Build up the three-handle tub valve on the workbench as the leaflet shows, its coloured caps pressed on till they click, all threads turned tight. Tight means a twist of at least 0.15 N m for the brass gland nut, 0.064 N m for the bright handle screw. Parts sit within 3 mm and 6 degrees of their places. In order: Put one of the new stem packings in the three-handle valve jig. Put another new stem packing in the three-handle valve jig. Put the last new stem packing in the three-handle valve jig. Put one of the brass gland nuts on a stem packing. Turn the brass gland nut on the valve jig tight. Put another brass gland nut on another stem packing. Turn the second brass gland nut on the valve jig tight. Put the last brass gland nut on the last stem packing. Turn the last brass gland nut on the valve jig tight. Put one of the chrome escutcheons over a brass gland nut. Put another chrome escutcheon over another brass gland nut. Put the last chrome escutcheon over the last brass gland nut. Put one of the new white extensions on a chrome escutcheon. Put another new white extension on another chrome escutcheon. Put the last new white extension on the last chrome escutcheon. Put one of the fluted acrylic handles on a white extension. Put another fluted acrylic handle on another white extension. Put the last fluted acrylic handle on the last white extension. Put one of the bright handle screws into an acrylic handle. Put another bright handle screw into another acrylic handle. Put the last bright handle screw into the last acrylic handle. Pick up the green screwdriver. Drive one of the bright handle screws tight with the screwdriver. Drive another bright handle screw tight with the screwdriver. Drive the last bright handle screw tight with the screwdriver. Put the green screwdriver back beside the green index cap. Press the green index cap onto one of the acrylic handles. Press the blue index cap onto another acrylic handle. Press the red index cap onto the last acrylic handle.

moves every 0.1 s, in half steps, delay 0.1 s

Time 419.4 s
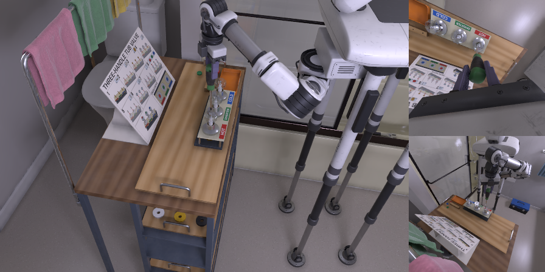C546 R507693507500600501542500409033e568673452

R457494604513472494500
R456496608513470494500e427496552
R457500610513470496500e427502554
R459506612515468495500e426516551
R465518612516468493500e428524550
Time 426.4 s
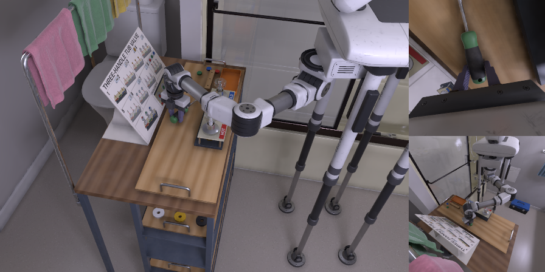C546 R474771531499600500584500446033e534707465

R500500500500500500496
R500500500500500500505
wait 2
R500488500
R500470498
R500438498
R500414500
R500394502
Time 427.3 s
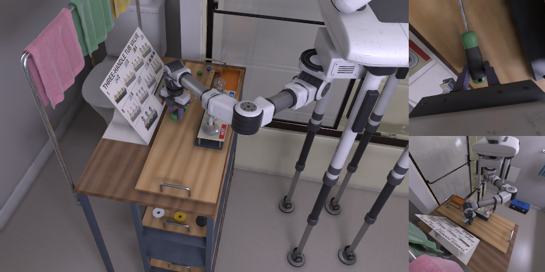C546 R474765531499600500584500446032e535704465

R500386500
R502382500500500498500
R502382500
R500384500
R500384500
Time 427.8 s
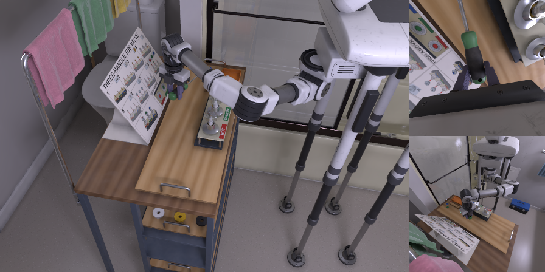C546 R474737531500600500584500446032e536690468

R500384502
R502392513
R504430547500492500500
R507474585500482500500
R508506609500476500500
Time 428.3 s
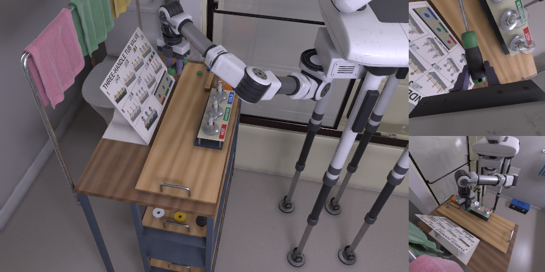C546 R474710535500600500585500448032e536678475

R509516616500476500500
R511520616502476500500
R511522616502476500500
R510524614502476500500
R508528609500478500500
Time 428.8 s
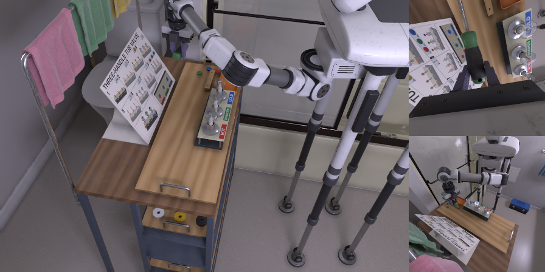C546 R477713563500600500594500467032e528675492

R507548585500484500500
R506570556502490500500
R502588525
R501594508
R500598502500500500500
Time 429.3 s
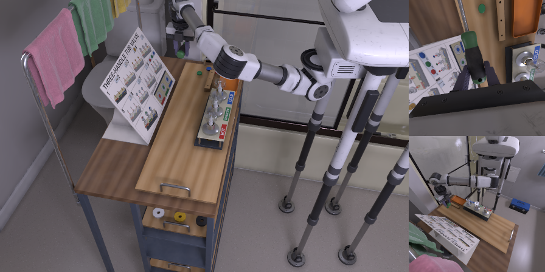C546 R478728582499600500598501479032e521680504

R500598500
R500596500
R500594500
R500590502
R500582502
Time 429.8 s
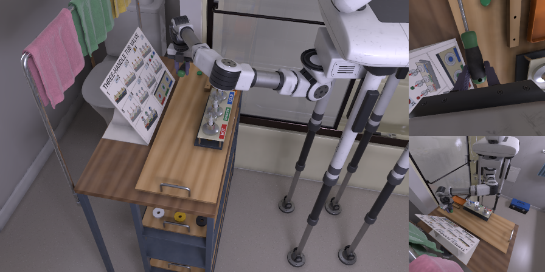C546 R478752582500600500598500479032e518691502

R502560500
R502540500
R500528500
R500524500
R502522500
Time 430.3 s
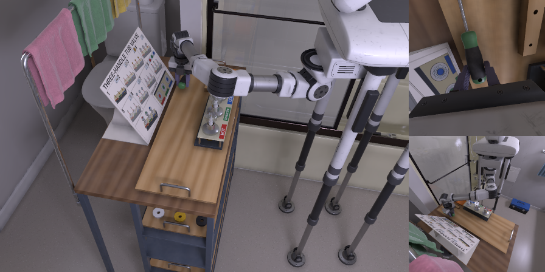C546 R478767582500600500598500479032e516698502

R502518498
R502512498
hold
hold
R500500500498500500512
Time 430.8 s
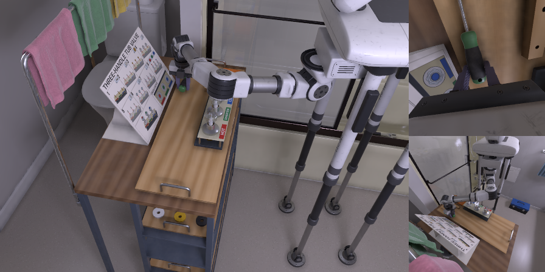C546 R479771582499600500598501479032e516700501

hold
hold
hold
R500494500
R500480500
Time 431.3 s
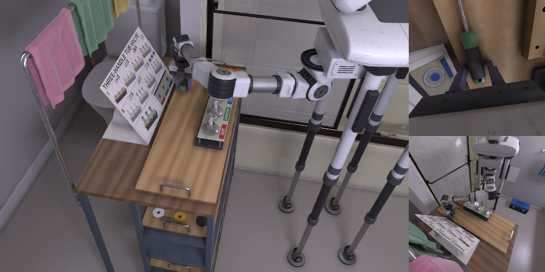C546 R479771582500600499598500479044e516700502

R501456504
R504428509
R517428528500508500496
R537454556500524500500
R552482581500536500500
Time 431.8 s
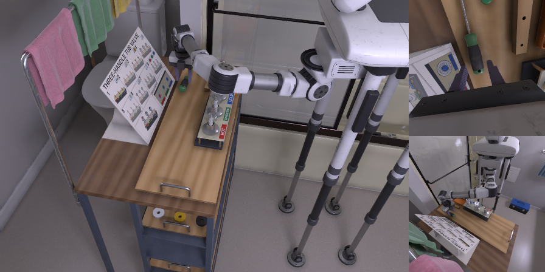C546 R480759584499600500598501478044e517694503

R560494594500540500500
R559498590500538500496
R551502574500534498500
R535508553500526498500
R520516534
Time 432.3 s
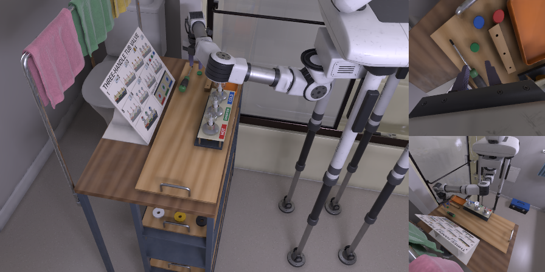C546 R494756605499600499586500448036e515694518

R511516518
hold
R502502500
hold
hold
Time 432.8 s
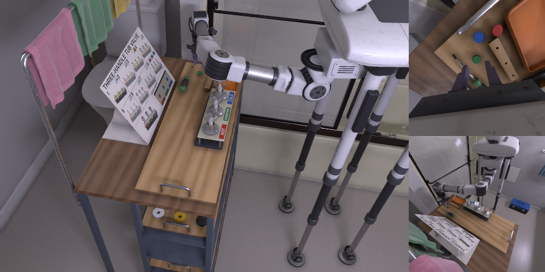C546 R497759610500600500583500444036e514695523

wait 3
R500508500500504500500
R500520500500510500500
R500536500502516500500
R498546502502520500500
R498542500500516502500
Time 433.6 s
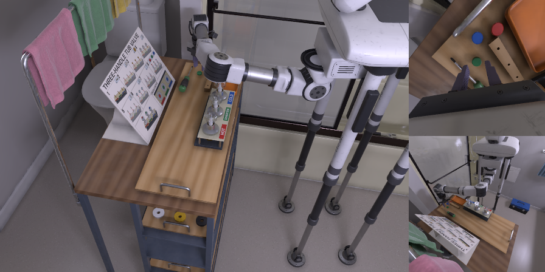C546 R497764610500600500578500437036e514697522

R500530500
R500518500500502500500
hold
R500502500
R500500500
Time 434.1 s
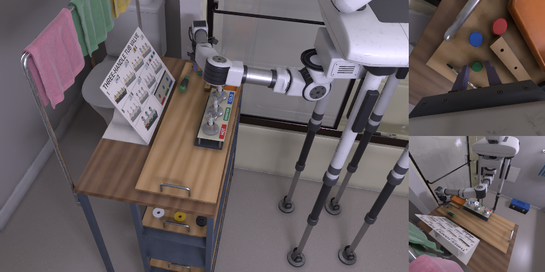C546 R497770610500600500574500433036e513701522

R500500500500500500463
hold
hold
hold
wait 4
R500488500
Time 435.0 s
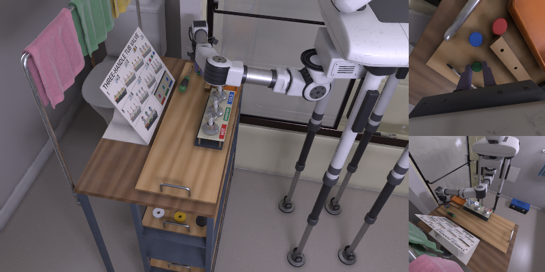C546 R496770610500600500574500433023e513701522

R501474496
R503458484500506500500
R508450469500512500500
R513444441500522500500
R517442420500532500500
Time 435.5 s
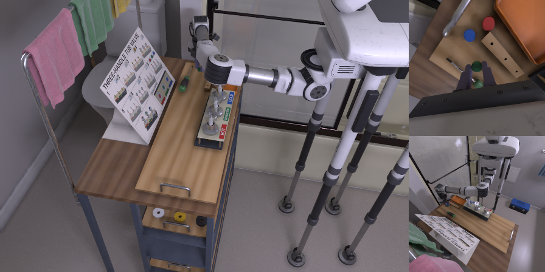C546 R498761606499600500571501429023e514697519

R519442408500536500500
R519442406500538500500
R520442404500538498500
R520442404498538498500
R520442404498536500500
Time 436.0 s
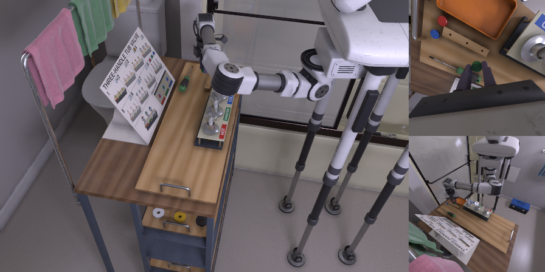C546 R503746583500600501545501411023e520691497

R519444406498536500500
R519448406498536498500
R519454406500538498500
R520466402500536500500e556506419
R521478396500536500500
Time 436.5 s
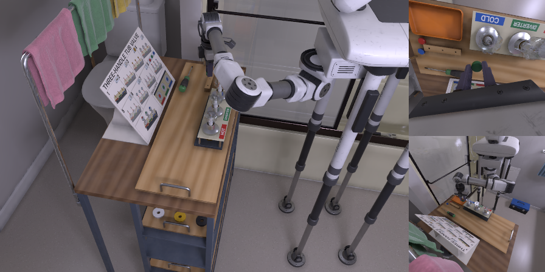C546 R508733559500600501514501401023e531689475

R522486390498536500500e576504416
R522492392498536500500e583500422
R519496408498532500500e573506436
R515502430500526498500e559504454
R508510455500516498500e546492470
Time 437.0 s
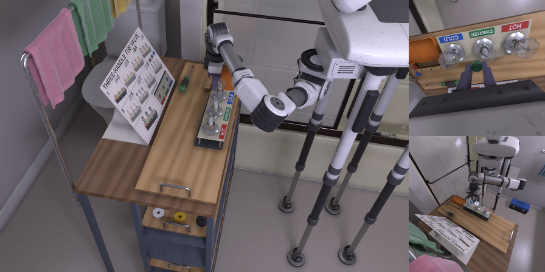C546 R513731534500600500484500401023e549691455

R505516474e534486482
R502512488e516492493
R501506496
hold
hold
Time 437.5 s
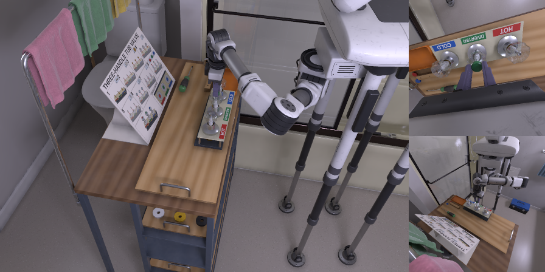C546 R514733529501600500480500402023e556689451

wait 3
R498506500
R498512502
R500516502
R500518500
R500518498
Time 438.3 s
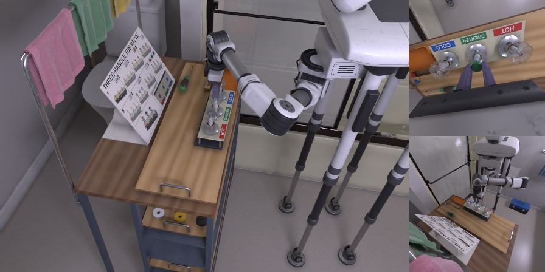C546 R514735529501600500480500402023e556690451

R500518500
R500522500
R500526500498500500500
hold
hold
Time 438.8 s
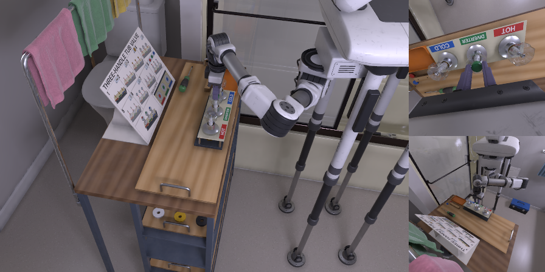C546 R514737529500600500480500402023e556691450

hold
R500514500
R500510500
R500504500
R500498500
hold
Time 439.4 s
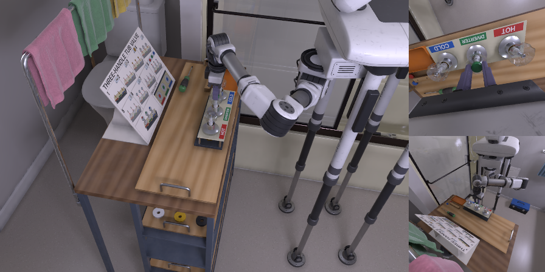C546 R514737529500600499480499402023e556691451

hold
R500498500
R500498500500500500510
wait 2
R500498500
R500498500
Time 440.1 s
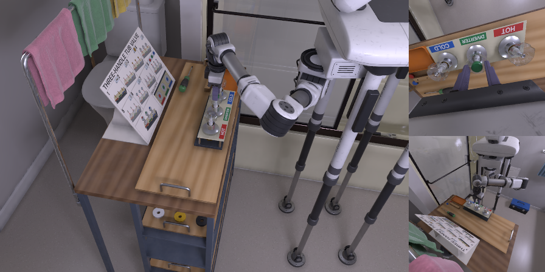C546 R514737529500600499480500402033e556691451

R500486500
R499474504
R498466520500494500500
R499466540500484500497
R496482568500472500500
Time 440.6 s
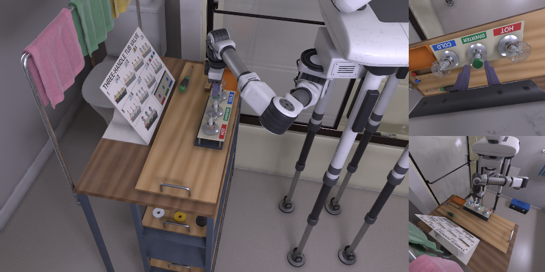C546 R514732530500600500481500402033e555688452

R496502589500464500500
R494514601500460500500e435478567
R493516602502460500500e430494573
R493518604502460500500e423514577
R493520604500460500500e424518582
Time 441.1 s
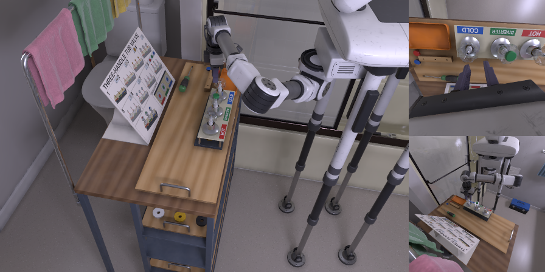C546 R512732552500600499511499401030e541681467

R494524601500460500500e438506582
R495530595500460500500e451500580
R496534591502458502500e449522578
R493536592502458502500e451530580
R493538594502458500500
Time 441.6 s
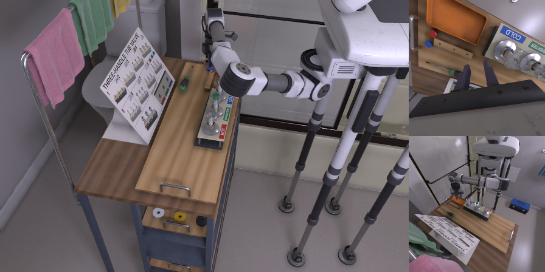C546 R511738577500600499545499411030e525684488

R495538595500460500500
R495538595500460500500
R495538595502460500500
R493540592502460500500
R494538588502460502500
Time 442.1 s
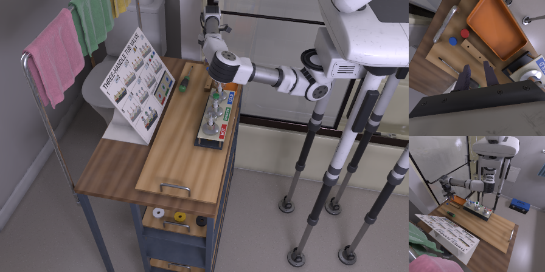C546 R509748600500600500574500432030e517687511

R495534574500464502500
R496530556500472502500
R497530536502484500500
R498528520
R499518508
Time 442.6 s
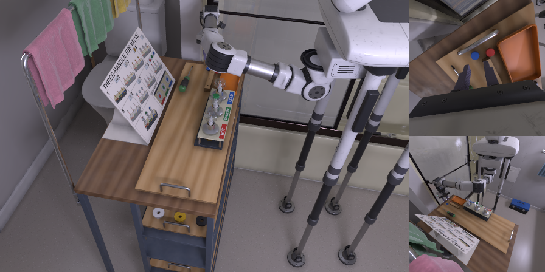C546 R508757618499600500589500455030e515691528

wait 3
R500500500
hold
hold
R500510500498500500505
R500520500
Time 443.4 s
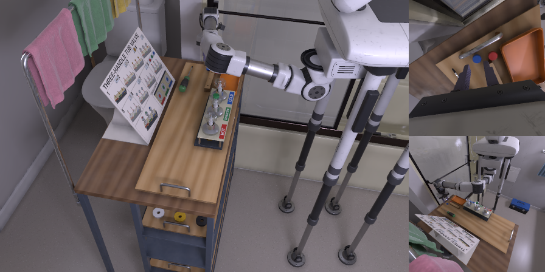C546 R508759619499600501589501455030e515692529

R500536502
R500546502
R502542500
R502530500
R500516500
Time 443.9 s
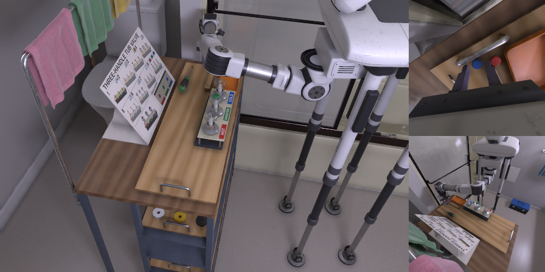C546 R508767619500600500589500455035e514696530

R500508500
hold
hold
R500500500500500500465
hold
hold
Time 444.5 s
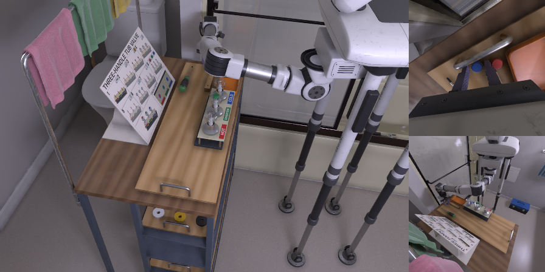C546 R508769619499600500589500455035e514697531

hold
hold
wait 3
R500488500
R500474500
R498446500
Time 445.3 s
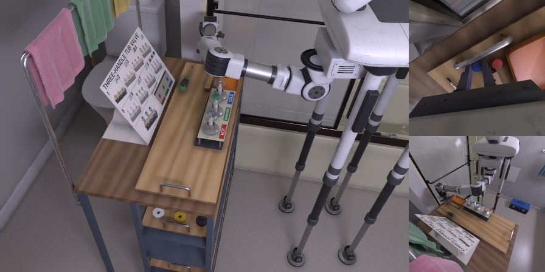C546 R508769619500600500589500455023e514697531

R499426496
R503418484500506500500
R506426467500514500500
R510442443500524500500
R512458423500532498500
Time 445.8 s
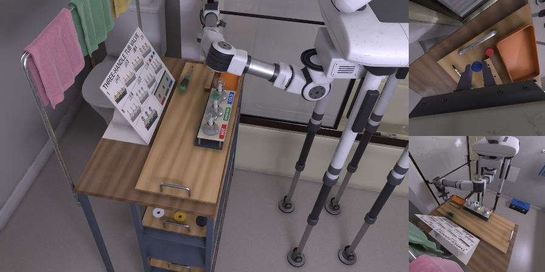C546 R508752616499600500587501451023e516689526

R514468411498538498500
R515468409500538500500
R515468409500538500500
R515468409498538500500
R515468409498538498500
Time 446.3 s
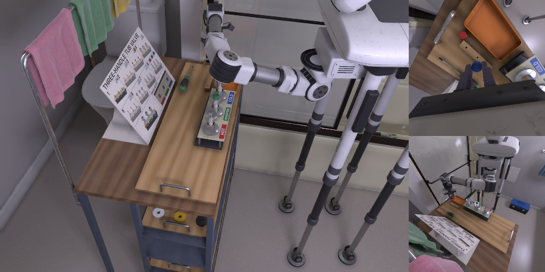C546 R512743594499600500568501427023e519685505

R515468409498538500500
R514470411500538500500
R514470413500538500500
R513474417500534498500
R514476421498532498500
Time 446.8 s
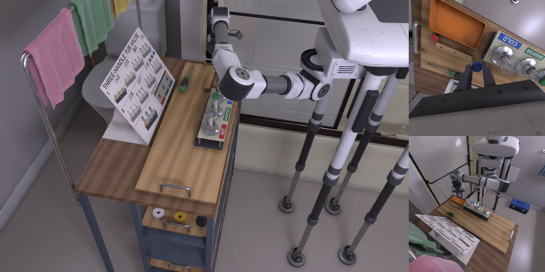C546 R516735572499600500540500408023e527687483

R511484427498530500500
R510490437498528500500
R506504454500518500500
R505512474
R502512490
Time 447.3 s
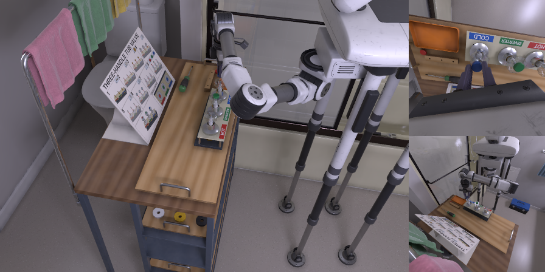C546 R519732555500600500516500401023e535692468

hold
hold
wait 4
R500506500
R500514502
R500518502
